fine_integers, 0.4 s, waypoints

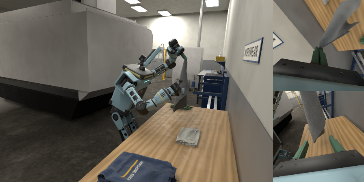R 523 -143 1120, 0 93 -37, 100 0 0, 70. L 520 88 1418, 67 -11 -74, -41 77 -49, 3. Base. Camera 777 -1703 1449, -39 90 -20, 92 40 2
52280,-14330,112030,-14836,-14753,-10059,6984,52042,8818,141841,-7673,23227,-4465,255,0,0,0

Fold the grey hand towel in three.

52268,-14334,112051,-14819,-14805,-10067,6984,51267,8646,141735,-4731,23619,-6238,0,-8,-40,0
